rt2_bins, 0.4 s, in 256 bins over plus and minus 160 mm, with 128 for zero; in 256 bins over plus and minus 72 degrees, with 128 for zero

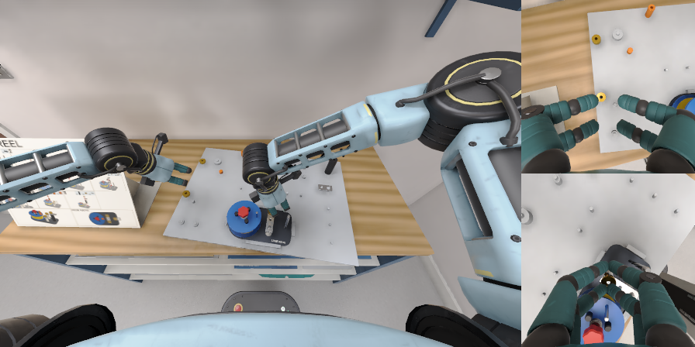R 386 -46 103, 11 -24 -97, -91 -41 0, 0, tips 19 -6 130, 19 7 130, -19 5 130, -19 -9 129. L 464 266 145, 41 -11 -90, -25 -97 0, 21, tips 19 18 109, 19 -18 109, -19 -19 109, -19 19 109. Base. Head 0 52. Camera 129 2 582, 62 0 -78, 0 -100 0

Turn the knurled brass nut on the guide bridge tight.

0 132 136 128 128 128 215 255 128 128 128 128 128 128 128 127 128 128 128 128 128 128 128 128 128 128 208 128 128 128 128 128 128 128 128 128 128 128 128 128 128 128 128 128
